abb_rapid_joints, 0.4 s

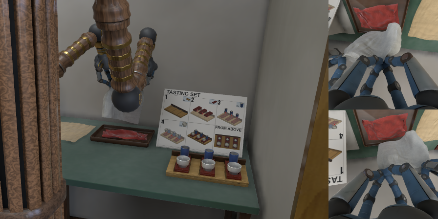R joints 6 20 -7 105 12 -101 -37, 750 -198 274, 38 16 -91, 65 65 39, 0, tips 0 -4 177, 13 -1 169, 4 16 175, -11 6 178. L joints -21 26 -3 95 1 -97 -18, 753 -47 275, 38 -16 -91, -66 64 -39, 9, tips 0 19 175, 14 0 177, 4 -9 173, -4 4 181. Torso joints 560. Base. Camera -776 -558 617, 95 14 -28, 17 -98 6
T_ROB_R: MoveAbsJ [6.2,20.4,-7.4,104.6,11.7,-101.3,-37.1], vmax, fine, tool0;
T_ROB_R: g_MoveTo 0.3;
T_ROB_R: Set_thumb [0.0,-4.1,177.2];
T_ROB_R: Set_index [12.6,-1.0,168.6];
T_ROB_R: Set_middle [4.0,15.9,175.3];
T_ROB_R: Set_ring [-11.3,5.7,178.5];
T_ROB_L: MoveAbsJ [-21.2,26.3,-2.7,95.1,0.9,-96.8,-18.5], vmax, fine, tool0;
T_ROB_L: g_MoveTo 8.8;
T_ROB_L: Set_thumb [0.0,18.9,175.3];
T_ROB_L: Set_index [13.8,0.5,176.9];
T_ROB_L: Set_middle [4.3,-9.5,173.1];
T_ROB_L: Set_ring [-4.0,4.3,181.2];
Set_torso [560.5];
Set_base [0.0,0.0,0.0];

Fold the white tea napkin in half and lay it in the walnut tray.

T_ROB_R: MoveAbsJ [6.3,20.6,-7.4,104.1,11.7,-101.0,-37.2], vmax, fine, tool0;
T_ROB_R: g_MoveTo 0.0;
T_ROB_R: Set_thumb [0.0,20.8,159.1];
T_ROB_R: Set_index [-1.0,0.0,159.3];
T_ROB_R: Set_middle [-0.1,-14.9,153.2];
T_ROB_R: Set_ring [27.3,0.2,147.6];
T_ROB_L: MoveAbsJ [-21.2,26.8,-2.7,94.5,0.9,-96.7,-18.5], vmax, fine, tool0;
T_ROB_L: g_MoveTo 0.0;
T_ROB_L: Set_thumb [0.0,0.7,163.0];
T_ROB_L: Set_index [-20.2,-0.5,150.9];
T_ROB_L: Set_middle [0.4,16.2,153.0];
T_ROB_L: Set_ring [40.9,0.3,146.2];
Set_base [-0.1,0.0,0.0];
